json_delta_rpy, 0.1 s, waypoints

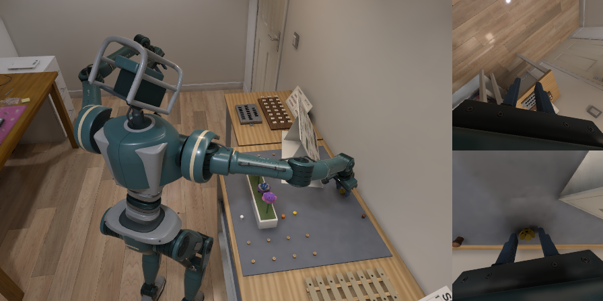R 394 -737 28, 24 -21 -95, 68 73 1, 42. L 658 289 310, 48 -15 -87, 83 -25 50, 30. Base. Camera -628 -535 1000, 72 25 -64, 34 -94 2

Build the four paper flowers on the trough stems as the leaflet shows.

{"right": {"position": {"x": 0.1, "y": 0.0, "z": 0.1}, "rotation": {"roll": -0.4, "pitch": -0.4, "yaw": 0.5}, "grip": 0.24}, "left": {"position": {"x": 0.6, "y": 0.1, "z": -0.2}}, "base": {"forward": -0.1, "left": 0.0, "turn_left": 0.0}}
